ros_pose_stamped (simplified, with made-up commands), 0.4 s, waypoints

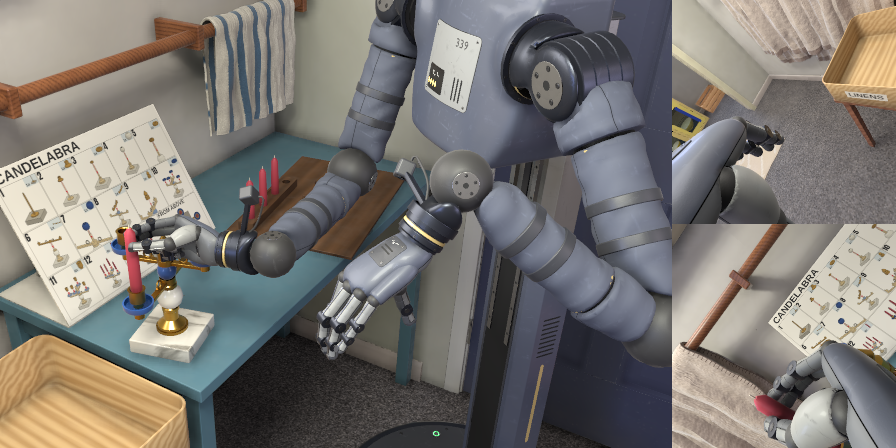R 609 -104 273, 100 0 -2, -1 -100 -4, 13, tips 16 30 125, 25 57 126, 6 59 126, -10 43 56, -22 42 51. L 386 279 313, 0 0 -100, -100 0 0, 96, tips 15 12 123, 21 -105 124, 4 -107 125, -13 -107 122, -28 -104 102. Base. Camera 735 935 882, -36 -79 -49, -91 40 3
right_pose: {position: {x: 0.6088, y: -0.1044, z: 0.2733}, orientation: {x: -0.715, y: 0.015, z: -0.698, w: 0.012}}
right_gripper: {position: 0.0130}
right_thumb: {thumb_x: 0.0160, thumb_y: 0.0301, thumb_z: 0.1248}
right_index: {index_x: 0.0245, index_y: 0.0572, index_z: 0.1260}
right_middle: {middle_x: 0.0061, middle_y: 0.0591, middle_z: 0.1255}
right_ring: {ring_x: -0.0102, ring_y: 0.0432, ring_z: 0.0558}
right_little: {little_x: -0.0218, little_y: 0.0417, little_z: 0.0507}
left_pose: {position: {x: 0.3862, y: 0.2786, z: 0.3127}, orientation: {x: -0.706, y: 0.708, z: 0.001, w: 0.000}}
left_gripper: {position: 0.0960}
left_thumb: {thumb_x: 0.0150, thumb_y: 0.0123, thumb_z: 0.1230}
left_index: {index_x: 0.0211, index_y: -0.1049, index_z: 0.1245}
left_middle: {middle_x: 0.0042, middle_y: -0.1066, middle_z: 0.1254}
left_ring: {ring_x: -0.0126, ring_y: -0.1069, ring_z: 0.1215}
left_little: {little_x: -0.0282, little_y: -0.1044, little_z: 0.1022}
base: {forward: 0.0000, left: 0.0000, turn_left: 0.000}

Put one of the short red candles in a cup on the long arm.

right_pose: {position: {x: 0.6090, y: -0.1041, z: 0.2631}, orientation: {x: -0.717, y: 0.015, z: -0.697, w: 0.012}}
right_gripper: {position: 0.0001}
right_thumb: {thumb_x: 0.0191, thumb_y: 0.0551, thumb_z: 0.1158}
right_index: {index_x: 0.0206, index_y: 0.0421, index_z: 0.1200}
right_middle: {middle_x: 0.0053, middle_y: 0.0502, middle_z: 0.1216}
right_ring: {ring_x: -0.0097, ring_y: 0.0420, ring_z: 0.0559}
right_little: {little_x: -0.0218, little_y: 0.0417, little_z: 0.0517}
left_pose: {position: {x: 0.3869, y: 0.2785, z: 0.3127}, orientation: {x: -0.706, y: 0.708, z: 0.001, w: 0.000}}
left_thumb: {thumb_x: 0.0150, thumb_y: 0.0120, thumb_z: 0.1231}
left_index: {index_x: 0.0210, index_y: -0.1050, index_z: 0.1242}
left_middle: {middle_x: 0.0045, middle_y: -0.1058, middle_z: 0.1246}
base: {forward: 0.0000, left: -0.0002, turn_left: 0.000}
